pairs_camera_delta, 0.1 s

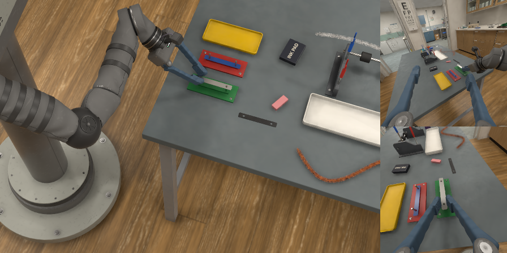R 26 -142 1683, 71 53 46, -34 83 -44, 13. L -66 -493 1634, 70 71 -10, -71 70 0, 124. Camera 2265, 1 -47 -88

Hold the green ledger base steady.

R: position x=+0 y=+0 z=+1 rotation rx=+0.1 ry=-0.1 rz=+0.0 grip=-13
